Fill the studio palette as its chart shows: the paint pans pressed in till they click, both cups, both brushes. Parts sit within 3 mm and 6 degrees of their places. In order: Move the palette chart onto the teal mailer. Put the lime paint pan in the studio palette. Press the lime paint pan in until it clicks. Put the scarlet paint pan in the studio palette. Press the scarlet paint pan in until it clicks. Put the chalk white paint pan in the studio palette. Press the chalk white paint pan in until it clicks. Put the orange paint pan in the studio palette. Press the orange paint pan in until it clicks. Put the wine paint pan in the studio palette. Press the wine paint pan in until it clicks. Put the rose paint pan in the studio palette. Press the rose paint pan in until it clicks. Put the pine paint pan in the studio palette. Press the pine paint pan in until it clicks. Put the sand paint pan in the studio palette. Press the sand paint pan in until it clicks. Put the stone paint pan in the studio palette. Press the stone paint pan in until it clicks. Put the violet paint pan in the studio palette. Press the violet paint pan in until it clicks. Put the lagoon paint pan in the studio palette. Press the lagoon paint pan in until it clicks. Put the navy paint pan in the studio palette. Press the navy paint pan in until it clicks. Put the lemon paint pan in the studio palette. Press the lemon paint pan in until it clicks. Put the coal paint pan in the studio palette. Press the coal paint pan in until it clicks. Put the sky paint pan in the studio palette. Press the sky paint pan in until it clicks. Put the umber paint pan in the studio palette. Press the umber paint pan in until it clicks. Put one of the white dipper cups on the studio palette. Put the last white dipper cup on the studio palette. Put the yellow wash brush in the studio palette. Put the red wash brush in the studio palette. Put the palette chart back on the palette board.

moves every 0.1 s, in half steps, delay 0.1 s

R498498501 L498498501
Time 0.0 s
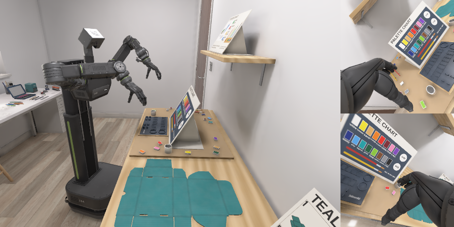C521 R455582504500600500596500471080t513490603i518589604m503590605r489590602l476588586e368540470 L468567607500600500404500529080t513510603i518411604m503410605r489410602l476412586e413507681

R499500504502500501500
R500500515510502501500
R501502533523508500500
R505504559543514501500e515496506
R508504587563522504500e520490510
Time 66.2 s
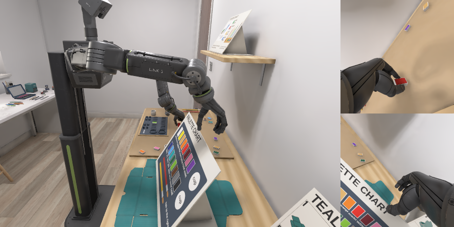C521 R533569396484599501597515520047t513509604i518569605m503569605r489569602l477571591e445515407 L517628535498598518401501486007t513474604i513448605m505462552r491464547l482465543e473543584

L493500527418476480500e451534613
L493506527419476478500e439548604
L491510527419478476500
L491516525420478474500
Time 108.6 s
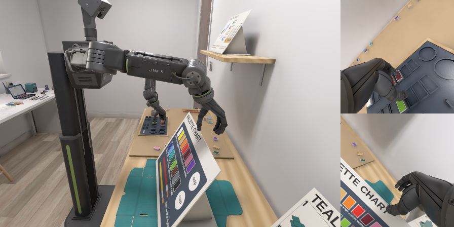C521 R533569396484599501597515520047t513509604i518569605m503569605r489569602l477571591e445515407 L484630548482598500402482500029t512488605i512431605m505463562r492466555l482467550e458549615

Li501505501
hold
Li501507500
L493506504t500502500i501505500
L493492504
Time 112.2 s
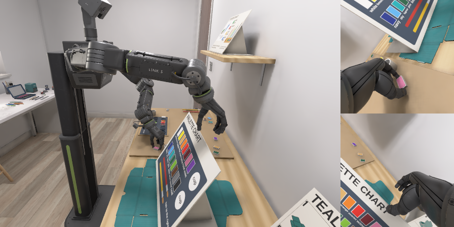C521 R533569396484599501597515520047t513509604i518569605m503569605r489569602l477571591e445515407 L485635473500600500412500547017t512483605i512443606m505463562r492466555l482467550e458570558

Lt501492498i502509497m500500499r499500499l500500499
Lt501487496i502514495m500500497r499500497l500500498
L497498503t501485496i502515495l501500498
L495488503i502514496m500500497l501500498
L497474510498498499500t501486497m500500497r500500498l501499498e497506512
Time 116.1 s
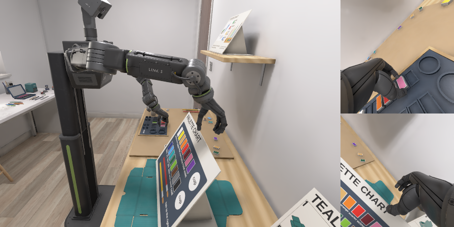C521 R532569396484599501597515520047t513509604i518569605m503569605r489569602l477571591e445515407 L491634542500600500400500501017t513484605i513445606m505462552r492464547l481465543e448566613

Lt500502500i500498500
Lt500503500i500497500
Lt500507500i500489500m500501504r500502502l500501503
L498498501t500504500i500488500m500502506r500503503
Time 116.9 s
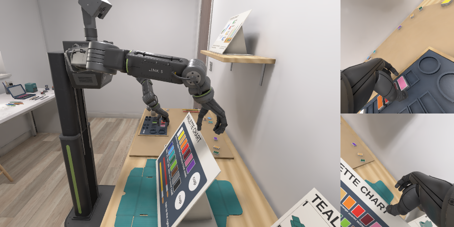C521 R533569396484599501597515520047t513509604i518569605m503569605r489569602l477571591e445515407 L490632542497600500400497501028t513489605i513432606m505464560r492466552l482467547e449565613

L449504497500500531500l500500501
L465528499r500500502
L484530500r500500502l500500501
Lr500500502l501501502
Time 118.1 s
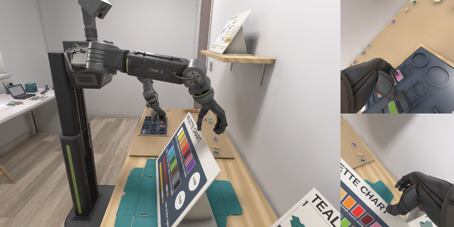C521 R533569396484599501597515520047t513509604i518569605m503569605r489569602l477571591e445515407 L483630541482598500402482501028t513488605i512431606m505464563r492466556l482467550e450564614

R497492503 L493504502i501507500
R492460508501502498500 L493490502i501508500
R483424518499504496500 L493470502501500498500
R461396539500508494500 L493444502501500480500i501503500e503484511
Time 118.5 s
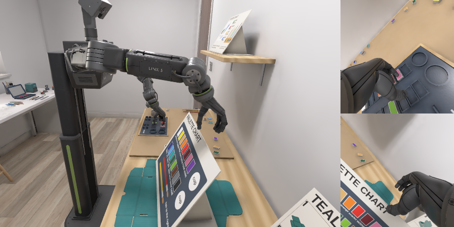C521 R532567396485599501597515520047t513509604i518569605m503569605r489569602l477571591e445515406 L483630542481598500402481501025t513488605i513437606m505464563r492466556l482467550e450564614

R438388562500510492500 L491428502500500461500i500497500e526452511
R413402584499512489500 L491440502500500461500i499495500e531448506
R398428603499514489500 Le527458501
R388464615499514489500
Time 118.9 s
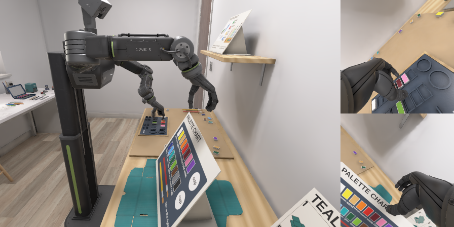C521 R523551405490599501598510514046t513509604i518569605m503569605r489569602l477571592e433508400 L483620542498600500400498501026t513488605i513435606m505464563r492466556l482467550e452558616

R385498620499516489500
R388534615499514487500
R397564607501514490500
R414590589500512492500
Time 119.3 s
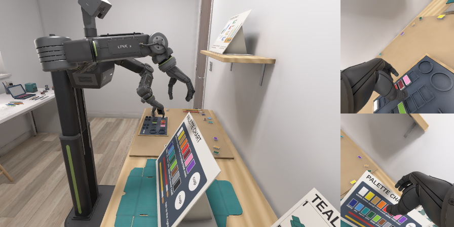C521 R507551423496600499600504505046t513509604i518569605m503569605r489569602l477571592e417512393 L483619542500600500400500501026t513488605i512433606m505464563r492466556l482467550e454556616

R434606569502508494500
R457604544
R474590526
R486560513
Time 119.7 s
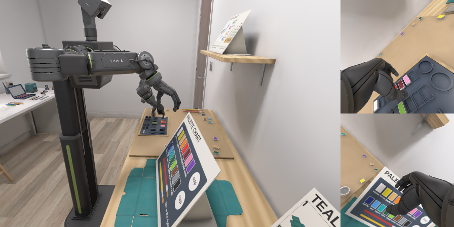C521 R497566433500600499600500501046t513509604i518569605m503569605r489569602l477571592e411519391 L483619542500600500400500501026t513488605i512433606m505464563r492466556l482467550e454556616

hold
hold
hold
R497500503
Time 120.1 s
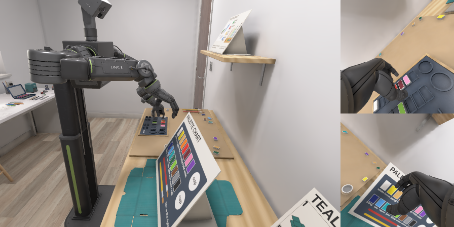C521 R496572434500600500600500501046t513509604i518569605m503569605r489569602l477571592e410520391 L483619542500600500400500501026t513488605i512433606m505464563r492466556l482467550e454556615

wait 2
B500500499
B500497491
B501493475
B501488458
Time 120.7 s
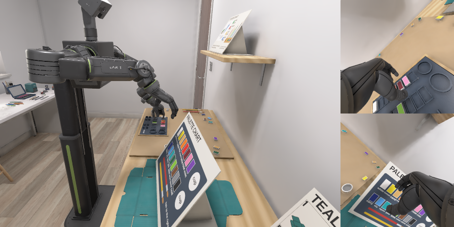C521 R495572432500600500600500499046t513509604i518569605m503569605r489569602l477571592e409520391 L483620540500600500400500503026t513488605i512433605m505464563r492466556l482467550e454556615

B501484444
B501481435
B501480432
B501481434
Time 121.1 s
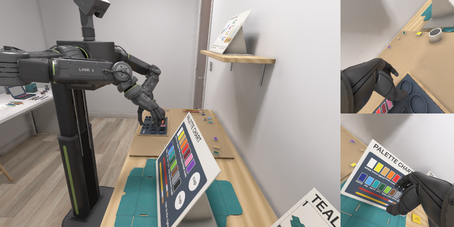C521 R479572407500600500598500483046t513509604i518569605m503569605r489569602l477571592e390520382 L485619515500600500402500519026t513488605i512433606m505464563r492466556l482467550e468556596

B501483442
B501487455
B501492472
B501496487
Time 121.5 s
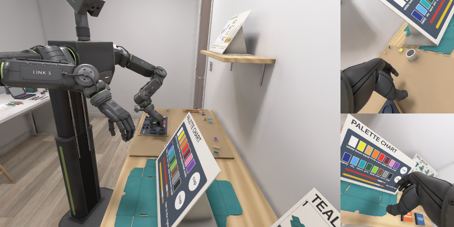C521 R460572386500600500595500468046t513509604i518569605m503569605r489569602l477571592e367520375 L483619492500600500406500534026t513488605i512433606m505464563r492466556l482467550e480556574

B501496487
B503493473
B506488455
R494502492 B507484442
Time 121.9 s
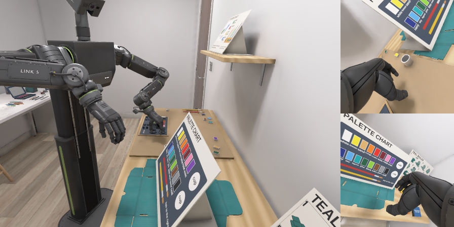C521 R453572381500600500592500462046t513509604i518569605m503569605r489569602l477571592e359520374 L483619485500600499408500540026t513488605i512433606m505464563r492466556l482467550e483556566

B508482434
L497498497 B508482432
B507483436
B506485446
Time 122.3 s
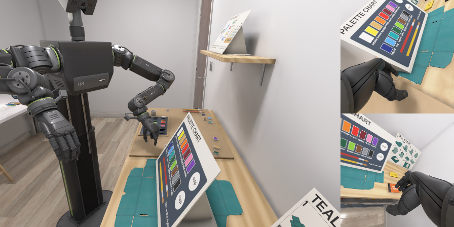C521 R428573359500600500584500445046t513509604i518569605m503569605r489569602l477571592e336520372 L476619456500600500417500556026t513488605i512433605m505464563r492466556l482467550e493556538

B505489460
B503494477
hold
hold
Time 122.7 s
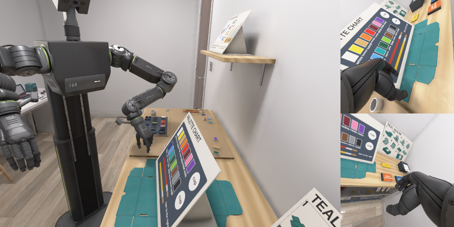C521 R413572351500600500578500437046t513509604i518569605m503569605r489569602l477571592e320520373 L471619443500600500424500564026t513488605i512433605m505464563r492466556l482467550e496556519

hold
hold
hold
hold
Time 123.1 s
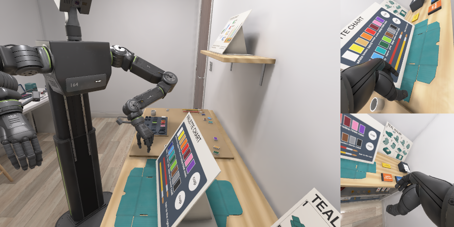C521 R413572352500600500578500437046t513509604i518569605m503569605r489569602l477571592e320520373 L472619443500600500423500564026t513488605i512433605m505464563r492466556l482467550e496556519

hold
hold
hold
L517470523500498500500t499502500i500498500e513472522
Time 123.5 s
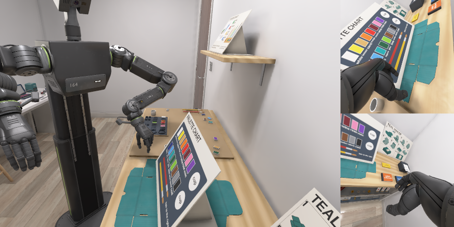C521 R413572352500600500578500437046t513509604i518569605m503569605r489569602l477571592e320520373 L471619443500600500423500564026t513488605i512433605m505464563r492466556l482467550e496556519

L538442545500496500500e521448553
L569426574e522426597
L596432596500494500500t500501500e510420633
L620446607500494500500e495416650
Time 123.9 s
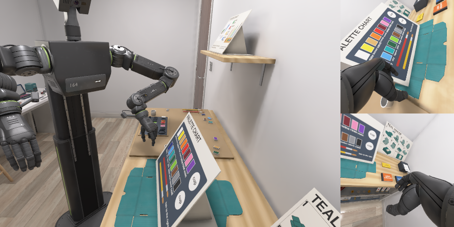C521 R413573351500600500578500437046t513509604i518569605m503569605r489569602l477571592e320520373 L478612450500600500422500563029t512490605i512432605m505464563r492466556l482467550e498550525

L637458607500492500500
L648472596
L658480582500492500500
L667492564
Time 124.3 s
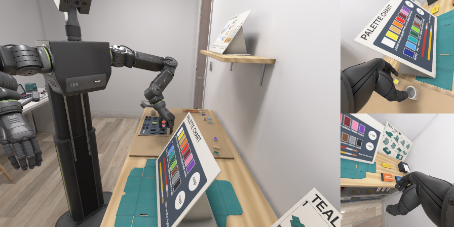C521 R413572352500600500578500437046t513509604i518569605m503569605r489569602l477571592e320520373 L499606466500600500420500560029t512490605i512432605m505464563r492466556l482467550e497538548

L673500549500492500500
L677512529
L677520510499492498500e519500462
L674534491499492498500e532508426
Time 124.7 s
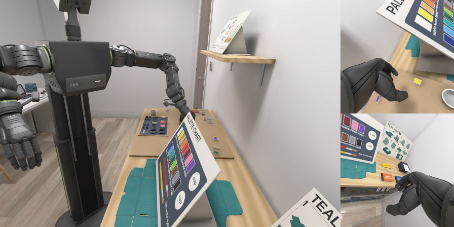C521 R413572352500600500578500437046t513509604i518569605m503569605r489569602l477571592e320520373 L526606473499600500418499558029t512490605i512432605m505464563r492466556l482467550e494533556

L668546477499492498500
L651564468
L630574464499494496500
L593582469
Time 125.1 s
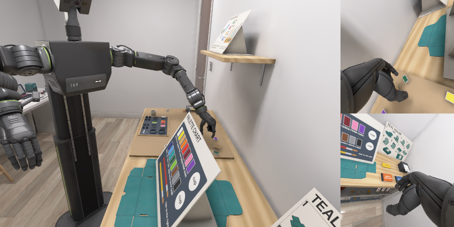C521 R413572352500600500578500437046t513509604i518569605m503569605r489569602l477571592e320520373 L552614469498600500416499555029t512490605i512432605m505464563r492466556l482467550e499535543

L560580477
L530558487
L510534494
hold
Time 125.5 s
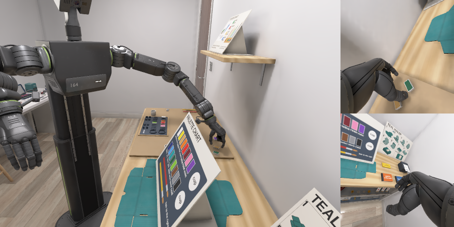C521 R413572352500600500578500437046t513509604i518569605m503569605r489569602l477571592e320521373 L563625466500600499416500554029t512490605i512432605m505464563r492466556l482467550e500543528

hold
hold
hold
L498500499
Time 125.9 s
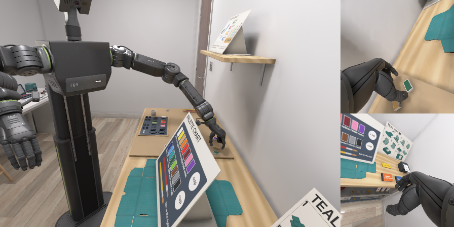C521 R413572352500600500578500437046t513509604i518569605m503569605r489569602l477571592e320521373 L563626466500600499415501553029t512490605i512432605m505464563r492466556l482467550e500544527

hold
L498514499t500495500i500505500
L496542499502500501500
L496556499t500495500i500505500
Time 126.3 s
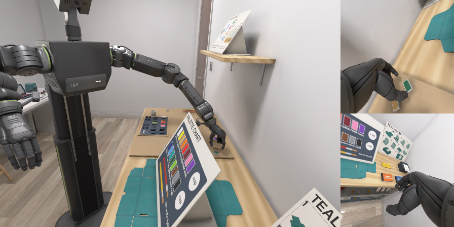C521 R413572352500600500578500437046t513509604i518569605m503569605r489569602l477571592e320521373 L563627465500600500416501554026t513488605i512434606m505464563r492466556l482467550e500545526

L496552499t500496500i500506500
L498532499500500500500t500496500i500506500
L498516501t500496500i500506500
Lt500495500i500506500
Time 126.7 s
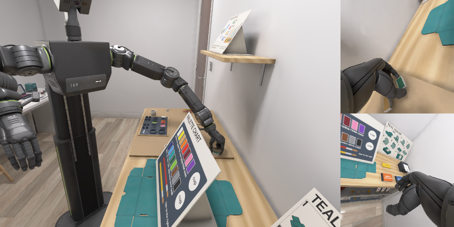C521 R413572352500600500578500437046t513509604i518569605m503569605r489569602l477571592e320521373 L563635465500600500416500554018t513483605i512441606m505464563r492466556l482467550e499549522

Lt500498500i500502500
Lt500495499i501506499m500500499l500500499
Lt501490498i502512497m500500498r500500498l500500498
Lt501487496i502515495m500500497
L498494501t501487497m500500497r500500497l501500498
L498482501t501486497i502516496m500500497l501500498
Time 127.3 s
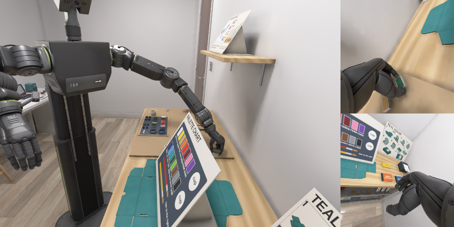C521 R413572352500600500578500437046t513509604i518569605m503569605r489569602l477571592e320521373 L563636465500600500416500554014t513481605i513443605m506464561r492466554l482467549e499550521

L483462518500496500500i502514496m500500497r500500498
L454442548500488500500t501485496r500500498l500500498
L424434583500480500500m500500497r500500498l500500498e497442634
L400438612500476500500
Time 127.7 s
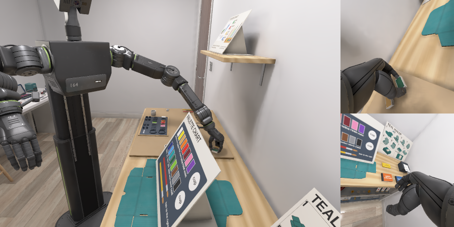C521 R413572352500600500578500437046t513509604i518569605m503569605r489569602l477571592e320521373 L561632467500600501415499552015t513481605i512444605m506464557r492466552l483467547e499547527

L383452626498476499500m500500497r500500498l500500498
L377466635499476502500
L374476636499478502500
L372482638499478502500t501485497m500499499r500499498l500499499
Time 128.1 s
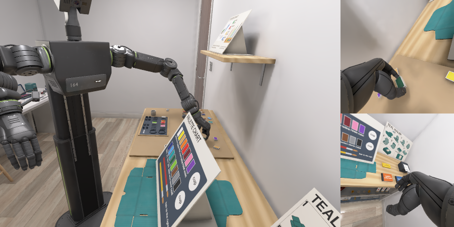C521 R413572352500600500578500437046t513509604i518569605m503569605r489569602l477571592e320521373 L545624485500600500409500541014t513481604i512444605m506464554r492466549l482467544e495539552

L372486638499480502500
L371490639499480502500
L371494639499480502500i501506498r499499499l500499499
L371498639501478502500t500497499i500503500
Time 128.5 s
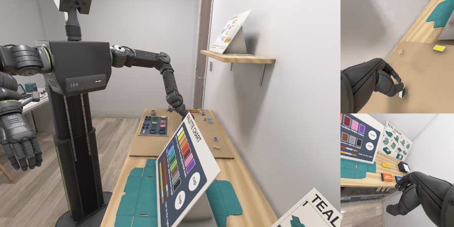C521 R413572352500600500578500437046t513509604i518569605m503569605r489569602l477571592e320520373 L525621506500600500405500530000t514468602i514456602m506463553r492465548l482466543e484532571

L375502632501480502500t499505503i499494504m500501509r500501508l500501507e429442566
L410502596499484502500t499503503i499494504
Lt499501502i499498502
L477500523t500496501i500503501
